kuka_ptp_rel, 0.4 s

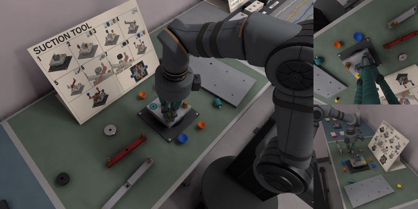R joints 15 67 15 102 -20 74 152, 256 -369 89, 0 0 -100, 97 26 0, 15. Torso joints 674. Camera 550 -136 675, -41 -41 -82, -71 70 0

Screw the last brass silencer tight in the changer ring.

PTP_REL {A1 -0.08, A2 -0.03, A3 -0.07, A4 0.10, A5 0.02, A6 -0.09, A7 0.31}
GRIP(30.3)
